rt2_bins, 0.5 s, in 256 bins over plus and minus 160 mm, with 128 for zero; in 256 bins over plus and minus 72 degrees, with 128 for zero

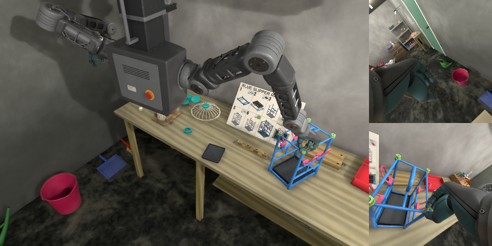R 185 -692 293, 1 0 -100, 64 -77 0, 9, tips 15 35 124, 23 57 125, 6 61 125, -10 43 55. L 113 523 453, -1 1 -100, 95 -30 -1, 26, tips 15 -26 124, 24 -68 126, 6 -67 125, -10 -40 66. Base. Camera -733 -682 1078, 64 44 -63, 55 -84 -3

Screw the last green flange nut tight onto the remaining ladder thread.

0 128 128 129 128 128 58 255 128 128 128 128 128 128 128 128 128 128 128 128 128 128 128 128 128 128 184 128 128 128 128 128 128 128 128 128 128 128 128 128 128 128
